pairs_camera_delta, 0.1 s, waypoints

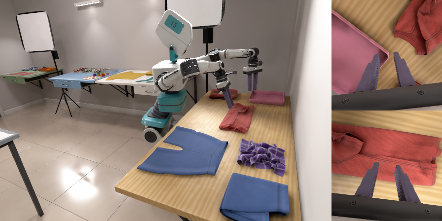R 414 -33 1292, 38 91 19, -48 37 -80, 37. L 635 -160 1495, 12 93 34, -94 22 -25, 32. Base. Camera 1369, -8 -92 -38

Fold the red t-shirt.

R: position x=+7 y=-10 z=+23 rotation rx=-1.0 ry=+0.9 rz=-2.1 | L: position x=-1 y=+9 z=-9 rotation rx=-2.0 ry=-6.5 rz=-3.6 | base forward=+0 left=+0 turn_left=+0.0
